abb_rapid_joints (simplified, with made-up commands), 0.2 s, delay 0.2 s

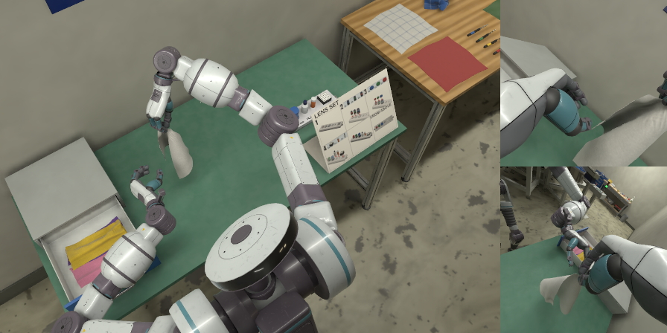R joints 110 25 -61 63 110 -102 -68, 804 -87 401, 0 -1 -100, -40 92 -1, 0, tips 24 55 150, 30 74 153, 7 56 152. L joints 76 44 -70 123 -6 -68 152, 756 32 254, 65 -69 -34, -73 -68 0, 31, tips 22 -33 152, 30 -84 154, 6 -85 154. Torso joints 474. Base. Camera -260 201 1742, 46 -27 -85, -57 -82 -5
T_ROB_R: MoveAbsJ [109.7,24.9,-60.7,63.2,110.2,-102.1,-68.1], v10, fine, tool0;
T_ROB_R: g_MoveTo 0.0;
T_ROB_R: Set_thumb [23.9,55.3,149.8];
T_ROB_R: Set_index [29.9,73.7,152.9];
T_ROB_R: Set_middle [6.7,55.6,151.9];
T_ROB_L: MoveAbsJ [76.0,44.0,-69.6,123.1,-5.8,-67.9,152.2], v10, fine, tool0;
T_ROB_L: g_MoveTo 31.5;
T_ROB_L: Set_thumb [21.6,-32.7,152.4];
T_ROB_L: Set_index [29.8,-84.1,153.9];
T_ROB_L: Set_middle [5.9,-85.1,153.9];
Set_torso [473.5];
Set_base [0.0,0.0,0.0];

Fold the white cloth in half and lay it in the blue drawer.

T_ROB_R: Set_thumb [23.4,60.6,147.8];
T_ROB_R: Set_index [29.6,68.1,151.0];
T_ROB_R: Set_middle [6.8,54.4,151.2];
T_ROB_L: MoveAbsJ [72.9,36.5,-68.8,117.1,-10.9,-70.7,152.0], v150, fine, tool0;
T_ROB_L: g_MoveTo 32.7;
T_ROB_L: Set_thumb [21.5,-31.0,152.9];
T_ROB_L: Set_index [29.8,-85.6,154.8];
T_ROB_L: Set_middle [5.9,-85.0,154.8];
Set_base [0.0,-0.2,0.0];
